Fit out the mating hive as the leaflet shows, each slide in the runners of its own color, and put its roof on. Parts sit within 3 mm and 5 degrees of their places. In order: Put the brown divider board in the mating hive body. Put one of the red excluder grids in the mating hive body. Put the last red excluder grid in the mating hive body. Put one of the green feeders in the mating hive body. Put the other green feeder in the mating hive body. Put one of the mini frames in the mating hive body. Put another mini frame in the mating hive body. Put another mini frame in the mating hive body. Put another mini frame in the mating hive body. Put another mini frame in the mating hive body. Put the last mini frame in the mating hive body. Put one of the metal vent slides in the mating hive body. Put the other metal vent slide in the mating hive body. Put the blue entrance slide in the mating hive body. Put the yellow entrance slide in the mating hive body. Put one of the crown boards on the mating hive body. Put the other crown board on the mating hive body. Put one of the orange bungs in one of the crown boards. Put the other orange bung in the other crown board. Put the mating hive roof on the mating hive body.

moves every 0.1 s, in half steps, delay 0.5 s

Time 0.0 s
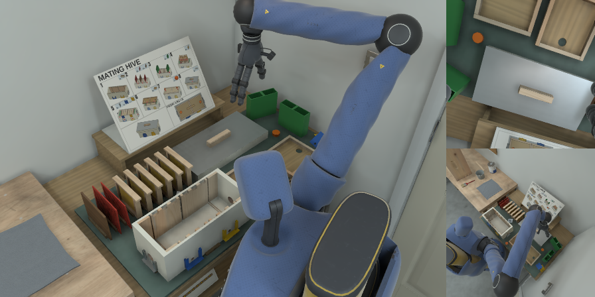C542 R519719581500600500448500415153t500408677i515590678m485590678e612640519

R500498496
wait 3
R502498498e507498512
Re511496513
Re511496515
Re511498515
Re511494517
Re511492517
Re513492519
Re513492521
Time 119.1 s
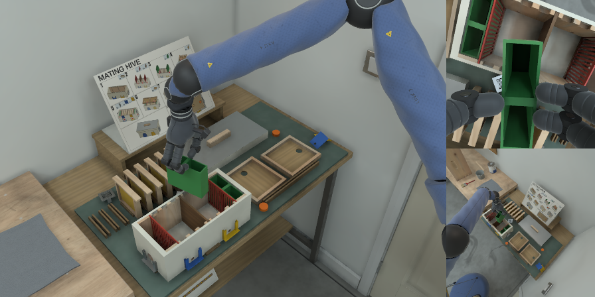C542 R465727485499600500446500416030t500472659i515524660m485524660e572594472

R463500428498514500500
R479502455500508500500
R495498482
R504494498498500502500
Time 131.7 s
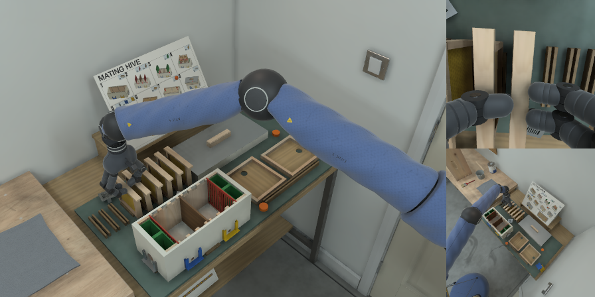C542 R415768504500600500427500432013t500481658i515517660m485517660e522644461

R504460498
R504438498
R504420498
R504408498
R508406498
R522410495
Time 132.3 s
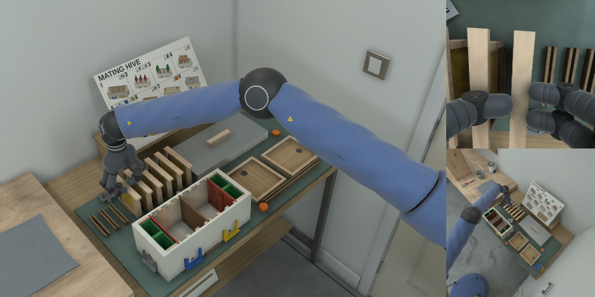C542 R415765504500600500427500432013t500481658i515516660m485516660e523642461

R541420489
R561442484
R571462482
R577474481
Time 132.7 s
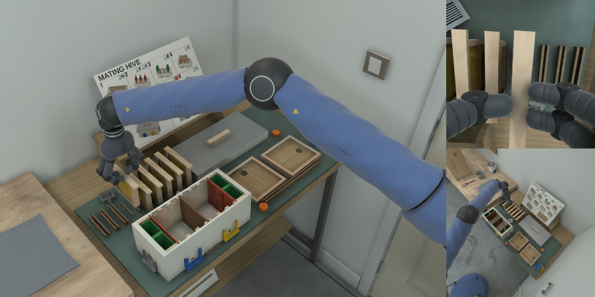C542 R415749504499600500427499432013t500481658i515516660m485516660e526632458

R577478479
R581478479498502498500
R583480479
R587484479
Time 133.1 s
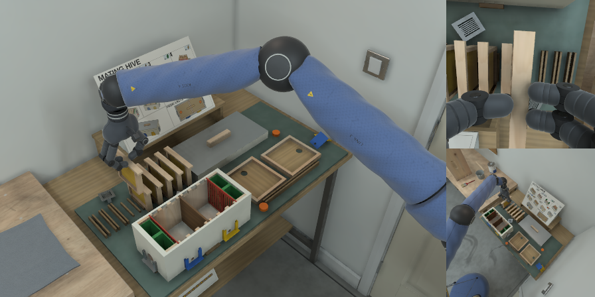C542 R424735501499600500427499431013t500481658i515516660m485516660e537618462

R591488476
R595492474
R597494474
R600496472
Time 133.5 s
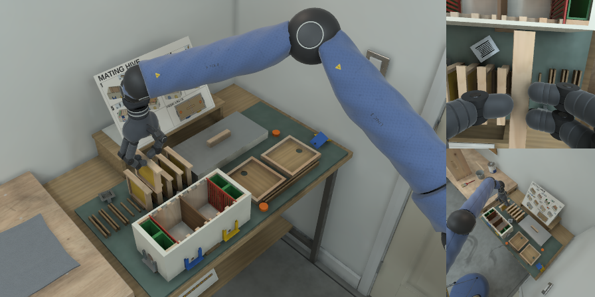C542 R440731497499600499427499432013t500481658i515516660m485516660e553608471

R604502471
R599516474
R585526477
R551518485
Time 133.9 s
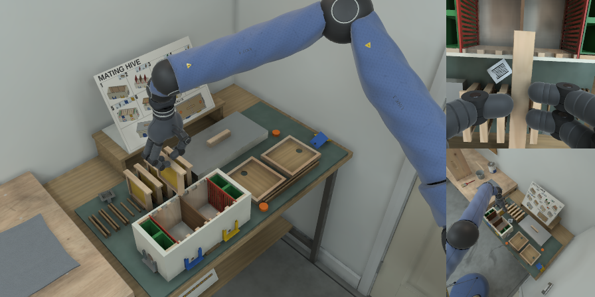C542 R459729492499600499427498432013t500481658i515516660m485516660e571602480

hold
hold
R502498500500500498500
R504498500
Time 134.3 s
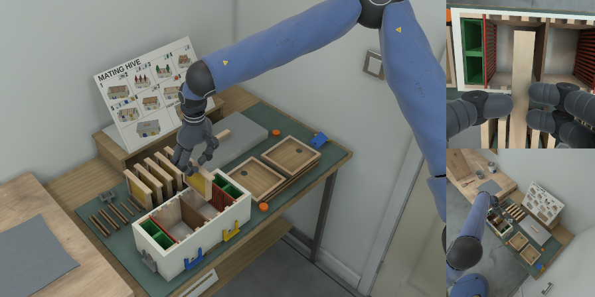C542 R480731487498600499427498432013t500481658i515516660m485516660e588599487

R502504498500500498500
R500516496502500498500
R498534494502500496500
R498548494500498496500
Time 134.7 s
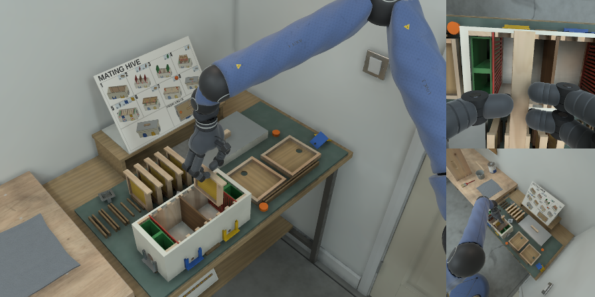C542 R484733486499600499427499432013t500481658i515516660m485516660e589599488

R500560494498498496500e461536512
R504564496
R506558498498500498500
R506550498498500498500
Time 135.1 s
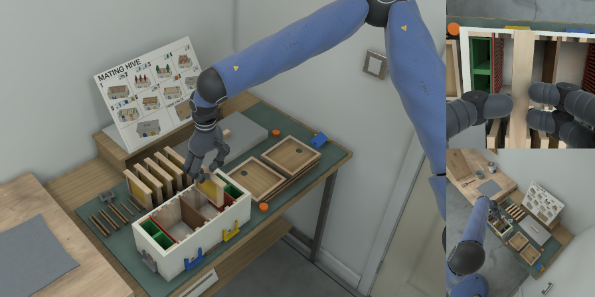C542 R483736485501600500427501432013t500481658i515516660m485516660e585601488

R504536498
R502522498
R504512498
R504508500
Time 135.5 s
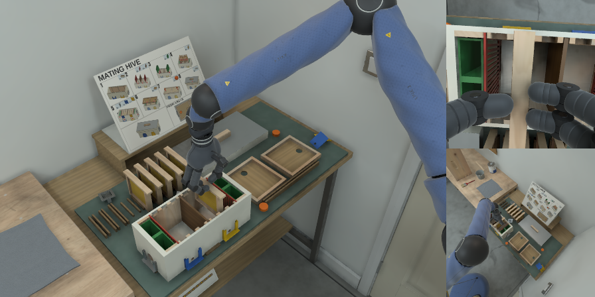C542 R483749484504600499427502431013t500481658i515516660m485516660e579608490

R502506500
R502506500
R500504500
R500500502
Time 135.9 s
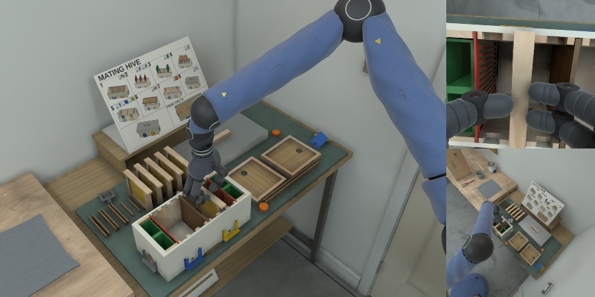C542 R483757484505600498427502431013t500481658i515516660m485516660e576612492

R498498504
R498498504
R500500502502500502500
R500502502504500504500
